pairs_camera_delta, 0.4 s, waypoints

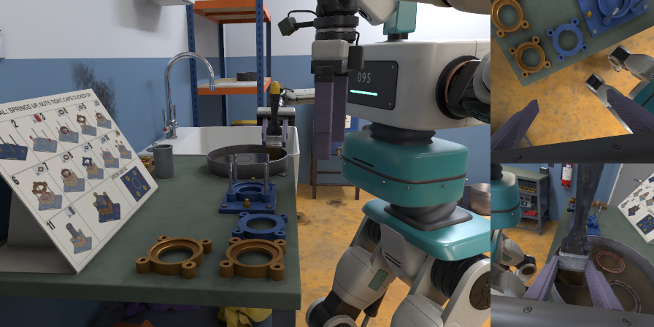R 90 -66 1187, -10 67 -74, -99 -3 11, 50. L 147 -36 650, 2 96 27, 39 -25 89, 128. Base. Camera 331, -2 -96 -27

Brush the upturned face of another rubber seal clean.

R: position x=-42 y=+0 z=+5 rotation rx=-0.3 ry=+0.7 rz=-3.4 grip=-10 | L: position x=-1 y=+0 z=+0 | base forward=+0 left=+0 turn_left=+0.0
